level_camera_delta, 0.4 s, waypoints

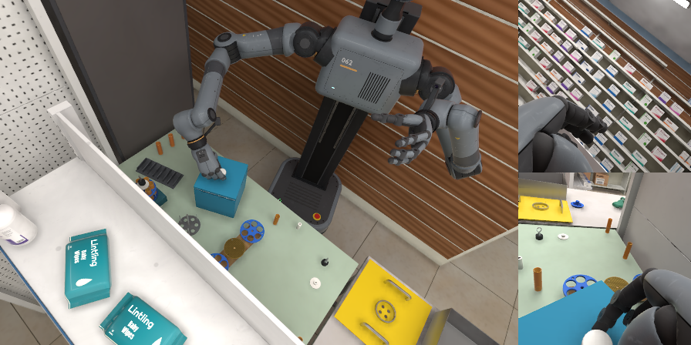R -37 873 585, 35 92 14, 26 4 -96, 14, tips 16 24 123, 25 64 125, 6 45 64, -14 43 56. L 347 454 448, -100 1 -10, -9 21 97, 96, tips 17 13 122, 29 -106 123, 6 -107 125, -18 -107 121. Camera 1049, 10 82 56, 99 -12 0

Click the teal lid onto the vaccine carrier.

R499511500500500500486t503511497i499489496m500500500r500500500 L500500500
